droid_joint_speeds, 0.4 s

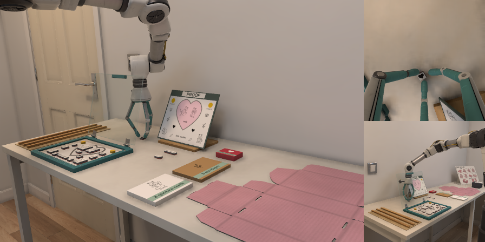R joints 83 71 -120 72 -80 55 -77, 465 -539 18, 0 0 -100, -25 -97 0, 24, tips 0 -20 199, 16 9 199, -15 8 199. Torso joints 498. Base. Camera -887 -423 394, 95 -20 -23, -22 -98 -4

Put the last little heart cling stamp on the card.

[0.00, 0.00, 0.00, -0.01, 0.00, 0.00, 0.00, 0.84, 0.000, 0.007, 0.000, -0.004, -0.001, 0.000, 0.000, -0.001, 0.000, 0.000, 0.000, 0.000, 0.000]
